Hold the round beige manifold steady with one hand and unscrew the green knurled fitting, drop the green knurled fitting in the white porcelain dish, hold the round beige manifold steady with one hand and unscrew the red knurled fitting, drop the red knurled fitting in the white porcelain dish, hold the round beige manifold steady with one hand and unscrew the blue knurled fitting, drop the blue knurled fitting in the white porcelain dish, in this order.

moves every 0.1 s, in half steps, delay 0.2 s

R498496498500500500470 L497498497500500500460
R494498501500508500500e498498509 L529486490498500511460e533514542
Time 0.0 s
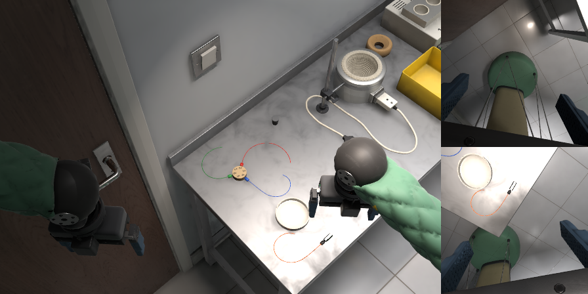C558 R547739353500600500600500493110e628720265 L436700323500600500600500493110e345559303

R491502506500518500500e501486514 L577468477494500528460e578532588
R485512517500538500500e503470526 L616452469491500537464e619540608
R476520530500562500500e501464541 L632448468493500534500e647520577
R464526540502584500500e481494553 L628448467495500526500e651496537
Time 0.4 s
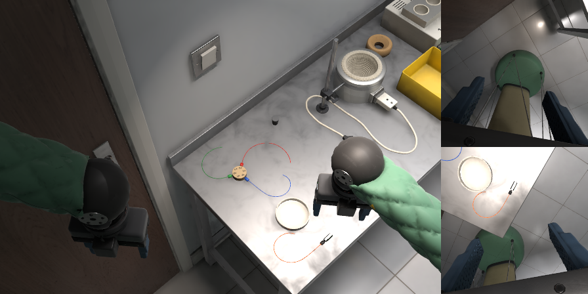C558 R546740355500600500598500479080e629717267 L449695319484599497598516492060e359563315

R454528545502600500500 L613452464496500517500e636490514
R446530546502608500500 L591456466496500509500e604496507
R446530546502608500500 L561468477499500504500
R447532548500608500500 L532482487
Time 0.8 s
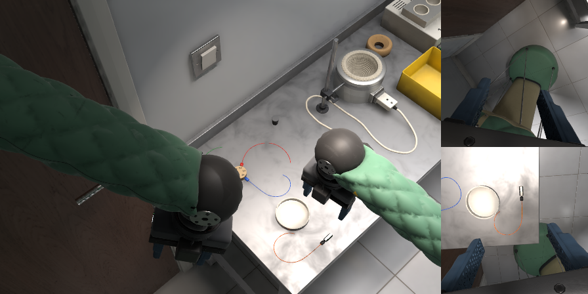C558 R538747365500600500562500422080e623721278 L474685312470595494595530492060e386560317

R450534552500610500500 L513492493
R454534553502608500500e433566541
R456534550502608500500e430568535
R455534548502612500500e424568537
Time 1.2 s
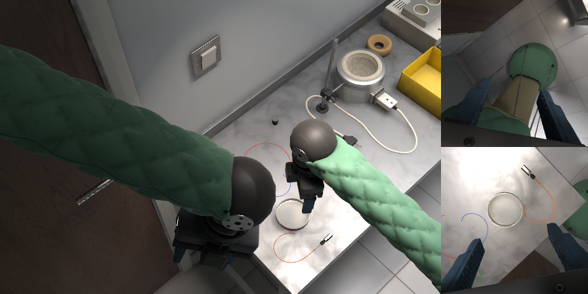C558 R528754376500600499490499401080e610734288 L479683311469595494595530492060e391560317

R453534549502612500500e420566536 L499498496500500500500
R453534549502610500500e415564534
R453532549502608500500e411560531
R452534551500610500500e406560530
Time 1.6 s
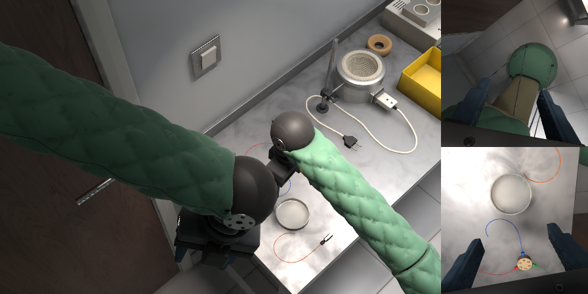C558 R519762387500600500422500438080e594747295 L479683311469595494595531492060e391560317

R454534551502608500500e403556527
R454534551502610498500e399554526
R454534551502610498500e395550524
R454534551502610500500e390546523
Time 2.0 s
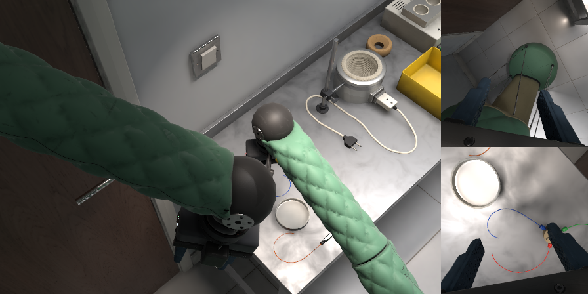C558 R510770398500600500401500512080e575760300 L479683311469595494595530492060e391560317

R453532549502608500500e390540521
R454530545500602498500e422516527
R458528542500594498500e469484537
R474518532502570498500e508466537
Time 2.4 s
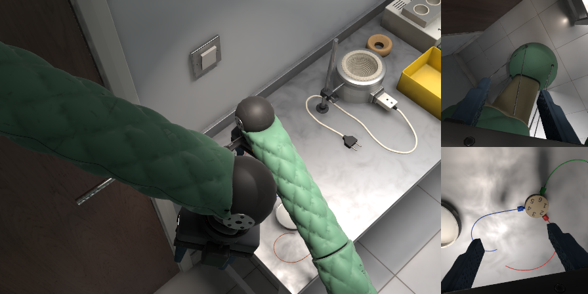C558 R500778409499600499438500578080e554768304 L479683311469595494595530492060e392560317

R482512522502546500500e515468530
R492504510502524500500e510478518
hold
hold
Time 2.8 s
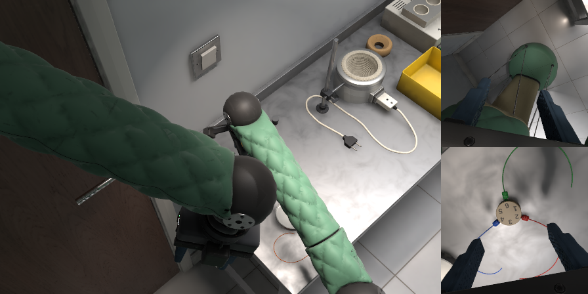C558 R497781414500600500471501596080e557762310 L479683311469595494595531492060e392560317

hold
R496496499
hold
hold
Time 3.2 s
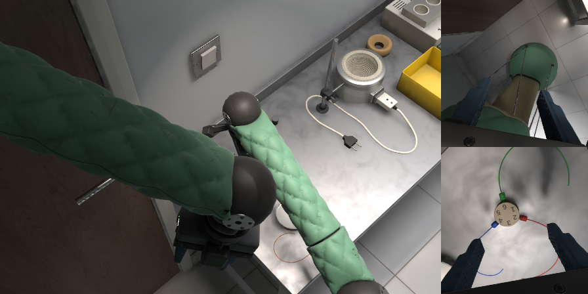C558 R496781414500600500472500596080e557762310 L479683311469595494595530492060e392560317

R497494497 L497494497
hold
hold
R498496498
hold
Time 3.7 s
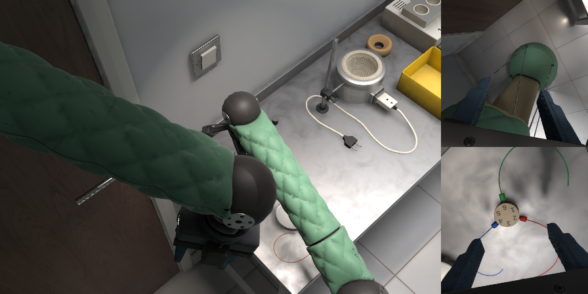C558 R496781414500600500471500596080e557762310 L479683311469595494595530492060e391560317

R498498498500500500476
R497502497e503494505
R497506495500502502500e511490506
R492514490e520486506
R485522485e522482506
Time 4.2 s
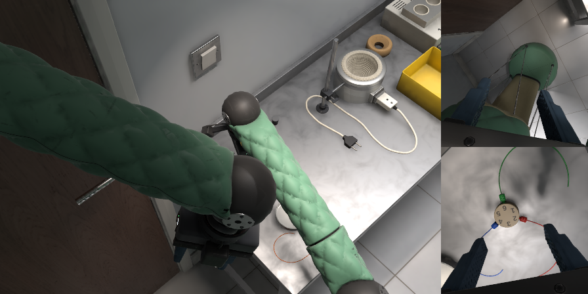C558 R496781414500600500472500596056e558761310 L479683311469595494595530492060e391560317

R482532483e524480507
R485534485e522480508
R489538488e520482508
R492536493e509490504
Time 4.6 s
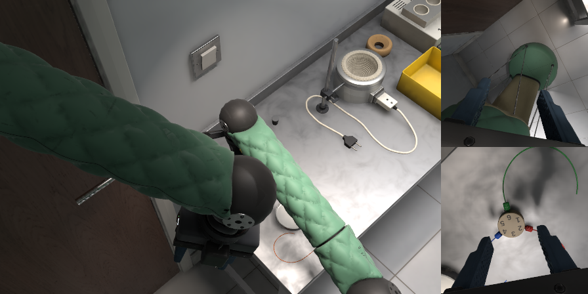C558 R493787411500600500472500596056e564758310 L479683311469595494595530492060e391560317

R497528497
R497518497
R497510497
R498506498500498500460
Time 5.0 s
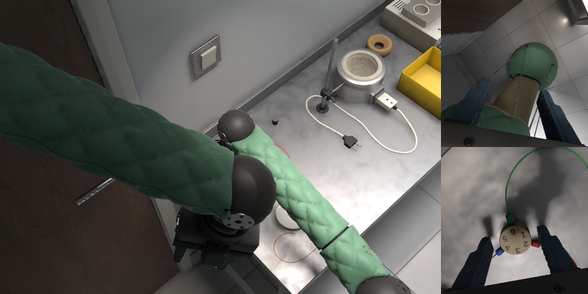C558 R492795411499600500472500596056e566757309 L479683311469595494595530492060e391560317

R498502498500498500460
R498498498500500500460
R500496498502500500490
R500496498502500500490
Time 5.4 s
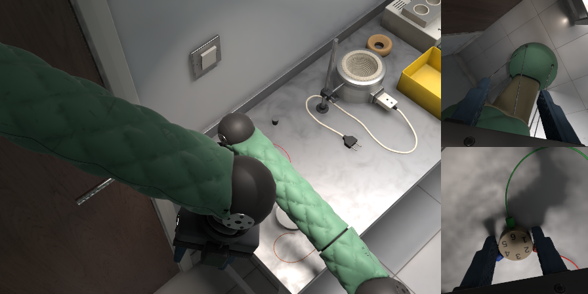C558 R492796410499600500472500596039e566757309 L479683311469595494595530492060e391560317

R500496498500500500490
R498496498
hold
hold
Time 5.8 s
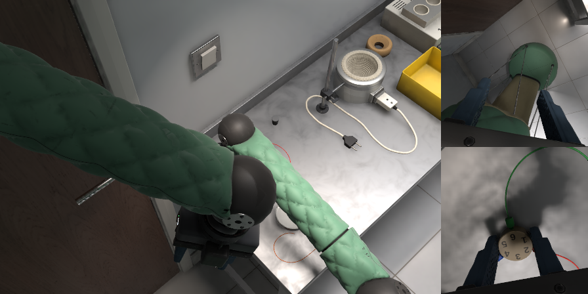C558 R492796410499600500472500596039e566757309 L479683311469595494595530492060e391560317

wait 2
R500494498 L497494497
R500484498e491486506 L497484497e503496512
R498468498e491472506 L497470497e505482513
R497454497e491458506 L497458497e505470513
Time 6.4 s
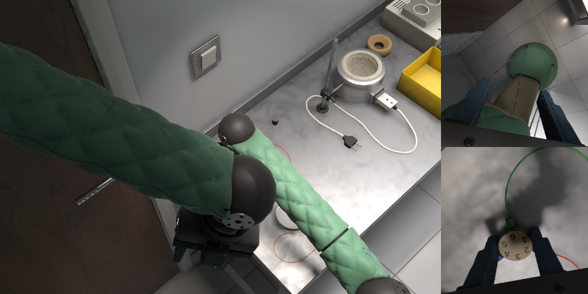C558 R492795411499600500472500596039e566756309 L479682311469595494595531492060e391559316

R497446497e493452508 L497448497e500464510
R498444498e494452509 L497444497e498464511
R498446498e492452510 L498446498e498466511
R498450498e491454508 L498452498e501466514
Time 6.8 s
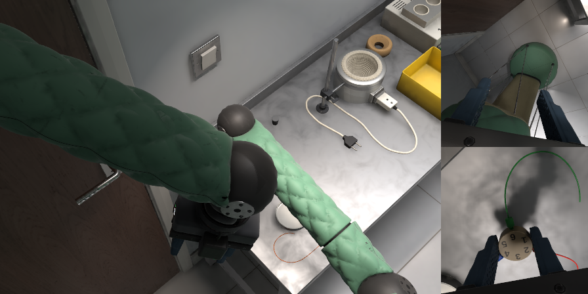C558 R492785410499600500472500596039e566747309 L479672311469595494595530492060e391549316

R498452498e491454506 L498454498e505466513
R498456498e491456506 L497456497e505466513
R500454498e493454506 L497454497e503466512
R500452498e493454508 L497454497e503466512
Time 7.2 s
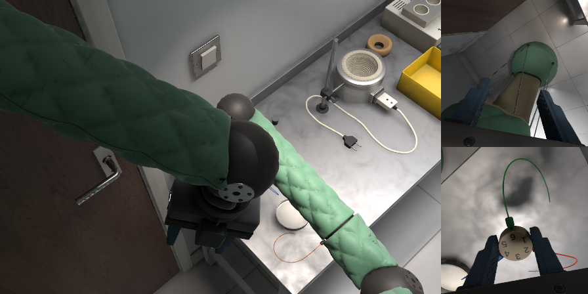C558 R492776411499600500472500596039e566738309 L479662311469595494595531492060e390540316

R498452498e491454508 L497454497e503466514
R497454497e491454506 L497454497e503466514
R497458497e491456506 L497458497e505468515
R498464498e491458504 L497466497e510470516
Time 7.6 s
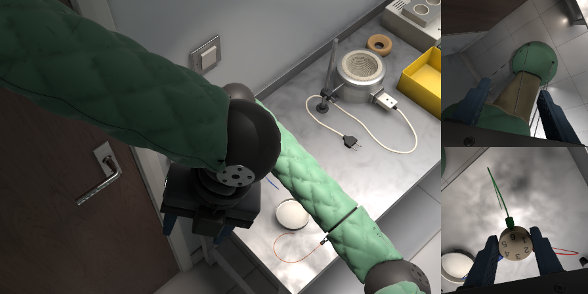C558 R492767410499600500472500596039e566729309 L479653311469595494595531492060e391531316

R498478498e489472506 L497480497e508484517
Le505500513
hold
hold
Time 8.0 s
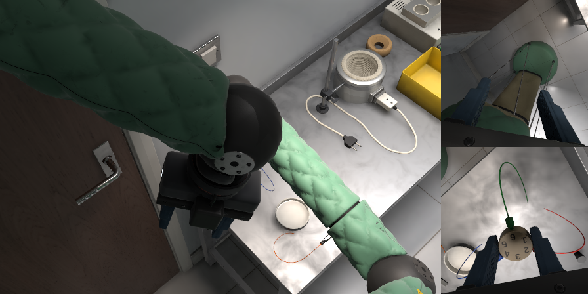C558 R492762410499600500472500596039e566723309 L479649311469595494595531492060e392525317

hold
hold
hold
hold
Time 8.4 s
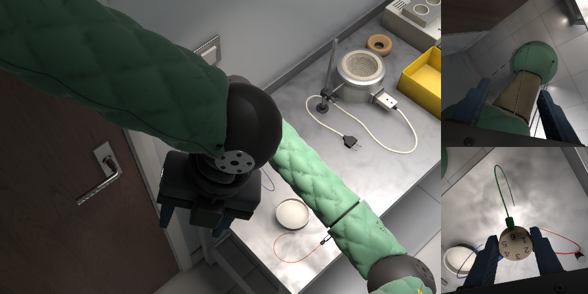C558 R492762411499600500472500596039e566723309 L479649311469595494595531492060e391525316

hold
hold
hold
hold
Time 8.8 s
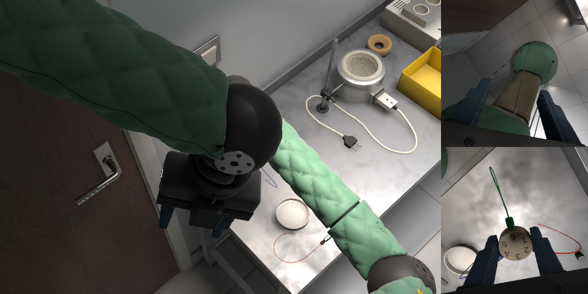C558 R492762410499600500472500596039e566723309 L479649311469595494595531492060e391525316

hold
hold
hold
hold
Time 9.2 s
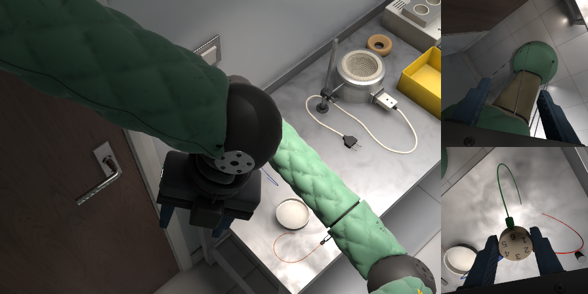C558 R492762411499600500472500596039e566723309 L479649311469595494595531492060e391525316

hold
hold
hold
hold
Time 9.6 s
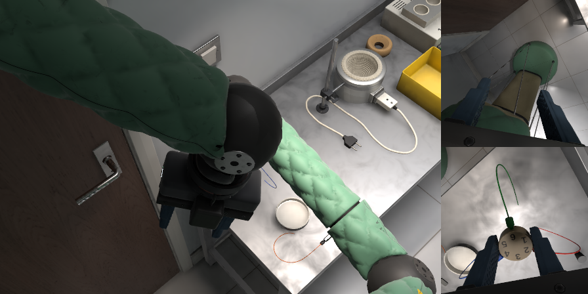C558 R492762411499600500472500596039e566723309 L479649311469595494595531492060e391525316

hold
hold
hold
hold
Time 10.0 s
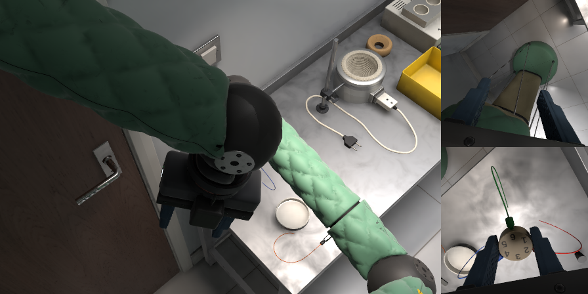C558 R492762411499600500472500596039e566723309 L479649311469595494595531492060e391525316

hold
hold
hold
hold
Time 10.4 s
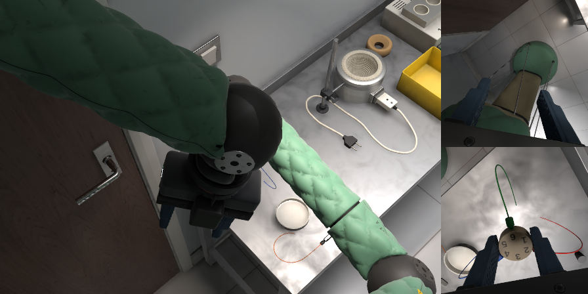C558 R492762411499600500472500596039e566723309 L479649311469595494595531492060e391525316

hold
hold
hold
hold
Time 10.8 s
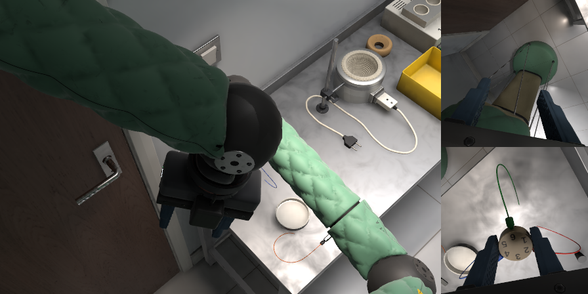C558 R492762411499600500472500596039e566723309 L479649311469595494595531492060e391525316

hold
hold
hold
hold
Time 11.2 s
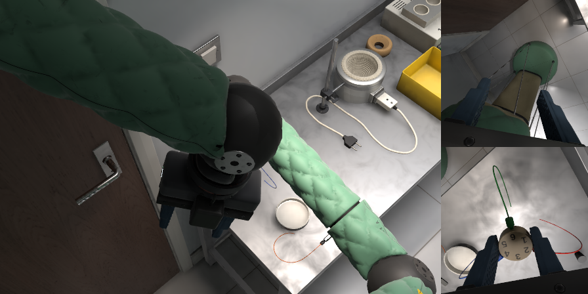C558 R492762411499600500472500596039e566723309 L479649311469595494595531492060e391525316

hold
hold
hold
hold
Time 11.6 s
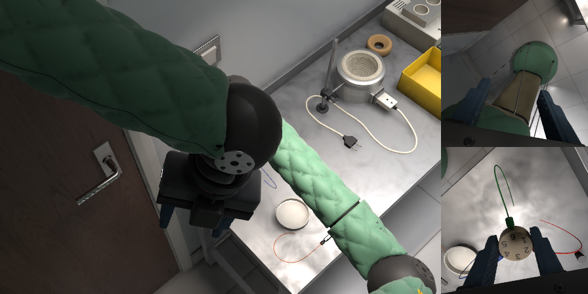C558 R492762411499600500472500596039e566723309 L479649311469595494595531492060e391525316

R509496494502506500500 L505504505498498500481
R524492489507514503500 L515514515498496502500
R549490479512526510500 L531532532499494504500
R569486471518538517500 L548546545497492507500e572546548
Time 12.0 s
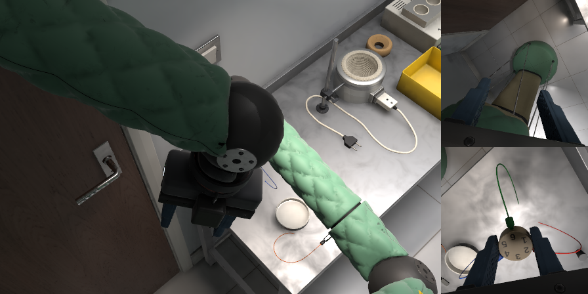C558 R495762410499600502476498597039e568724307 L480650312468595493595531493058e394527318

R592486462521548524500 L562558558495490507500e584562558
R602482460522552528500 L568566567493488508500e587574563
R606480459521554532500 L566570572491488508500e584586568
R601480458520554535500 L563568573489488506500e578596569
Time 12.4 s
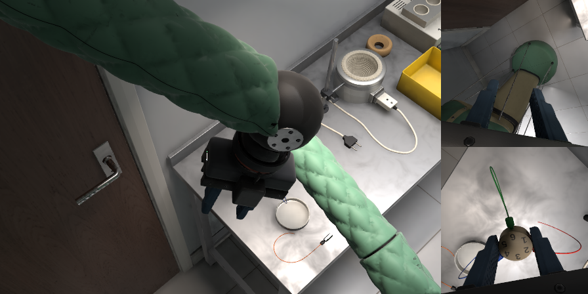C558 R513759403487597519509482598039e583730286 L493662324464592487593536498041e410537327

R599482458517554539500 L561570575488490503500e570604569
R599480458515550542500 L559570577486490501500e564612568
R602480460513548542500 L559570577484492499500e557622568
R606482459512548545500 L562572579479492496500e553634566
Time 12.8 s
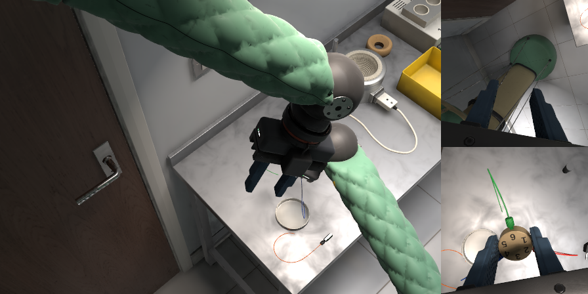C558 R534756394472588539550479584039e594734258 L507677340462589476592540502041e424556340

R594484463509542543500e498524396 L561570577478492492500e544638560
R585486466508536539500e489522412 L558572582475492489500e537648558
R558490475504526530500 L555572584473494481500e530654553
R534492485502516520500 L553572585474494475500e524658546
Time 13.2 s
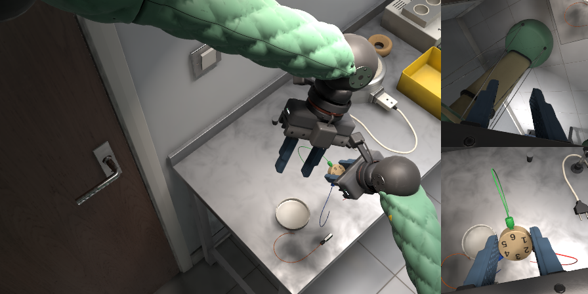C558 R554752386462574555577493563039e596737234 L521692357467585459593537501041e432581352

R513494493 L551572587475492469500e517664539
L551570585478492462500e515664532
L547570586482492453500e509656523
L545570587486492446500e503660516
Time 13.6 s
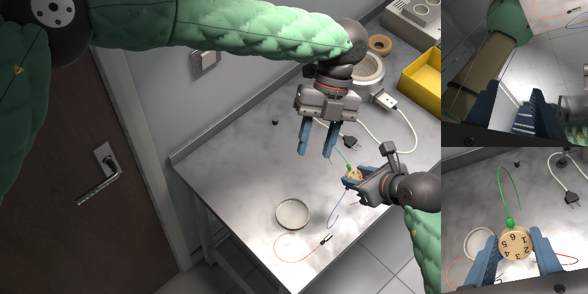C558 R559752384459570559582500557039e595738229 L533708375486580442598518500041e434610360

R499498494e498502511 L543570585495492440500e488672511
R499496496 L541566579503492436500e478678503
L536568562508492443500e486664493
L533564538511492455500e501628484
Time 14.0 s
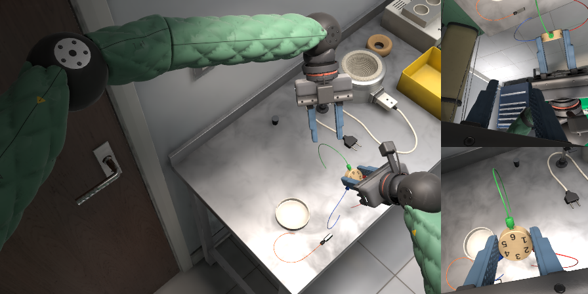C558 R559752384459570558582500557039e595738228 L544723392520575437597478504041e428641364

L532556507510494471500
R499496496 L528546486509496484500
L520530479
L509516484
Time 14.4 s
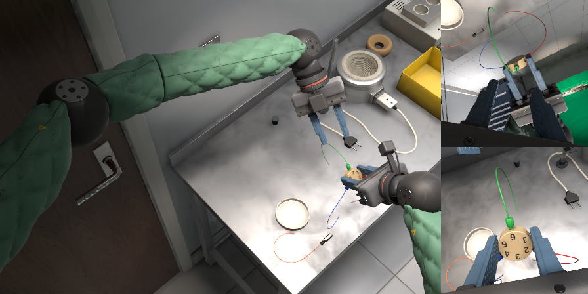C558 R559752384459570558582500557039e595738228 L551736396539572442590456506041e426659362

R498496498 L502506491
L497500497
hold
hold
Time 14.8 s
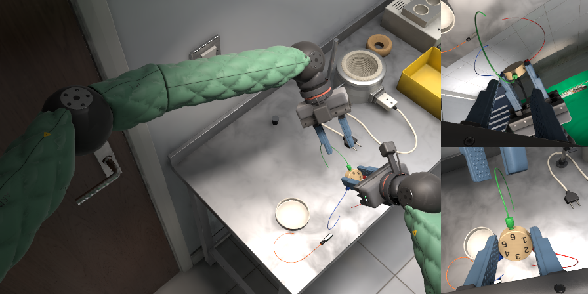C558 R559752384459570558582500557039e595738228 L552738394540572443589455506041e426661361

hold
hold
hold
R499496496
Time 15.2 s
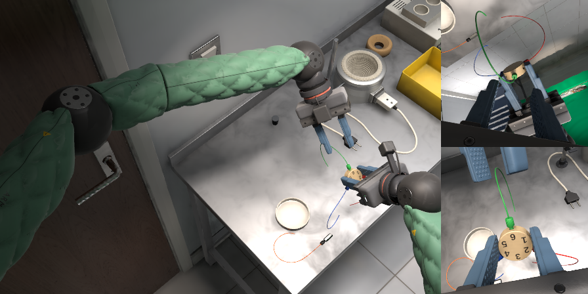C558 R559752384459570558582500557039e595738228 L552738394540572443589455506041e426660362

hold
hold
hold
L499500494500498498480
L500506490
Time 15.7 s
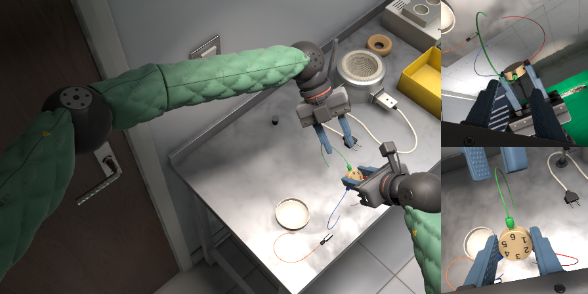C558 R559752384459570558582500557039e595738228 L552738394540572443589455506041e426660362

L506516482
L513522475498500498500
L518528470
L517526472e543530481
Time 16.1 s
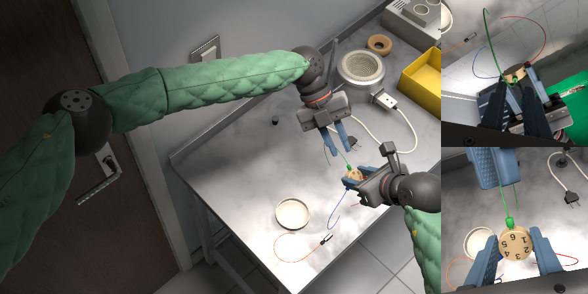C558 R559752384459570558582500557039e595738228 L554742391541571442589454507021e426663361

L513518477e541520483
L508514482e537518484
L503508487
L500504492503506495495
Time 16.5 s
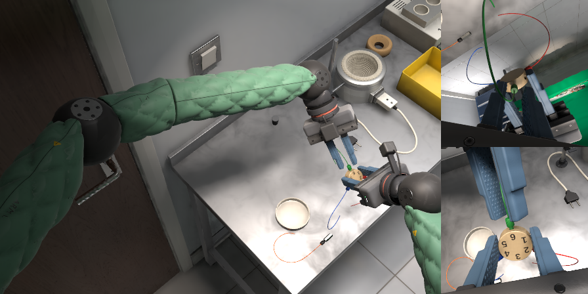C558 R559752384459570558582500557039e595738228 L557747387541570442589454507021e429666359

L499500496519532473500
L497498497535558452500
L495496497544574439500e523530485
L495496497546576437500
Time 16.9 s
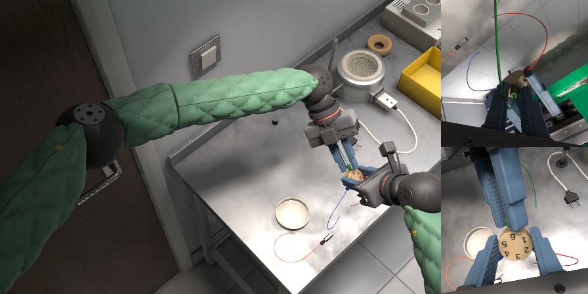C558 R559752384459570558582500557039e595738228 L558748386541570442578440482016e429670358

L497496497548576437500
L497498497548576437500e525530484
L500496498546578437500
L497496497546578437500e531522483
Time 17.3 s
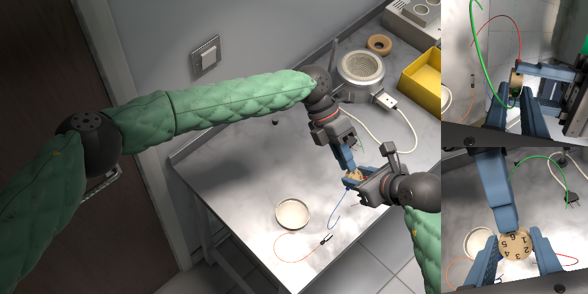C558 R559752384459570558582500557039e595738228 L558748386541570442521431431016e427674357

L497496497546576437500
L498494498548576437500
L497498497546576437500e527522482
L497498497547578435500
